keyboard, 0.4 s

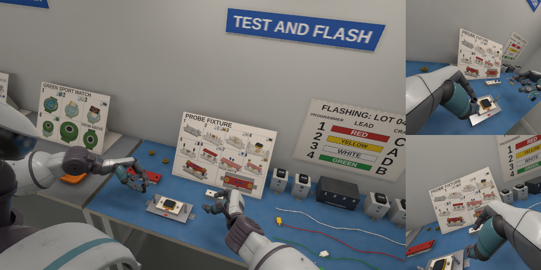R 67 727 587, -60 62 50, 64 -1 77, 29, tips 22 24 153, 22 92 155, 8 54 92. L -204 744 667, 67 61 -41, -52 -1 -86, 3, tips 21 -42 153, 24 -76 155, 9 -54 83. Camera 858, 3 59 81, 100 -4 0

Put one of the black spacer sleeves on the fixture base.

L> d29 f6 s1 e2 x3
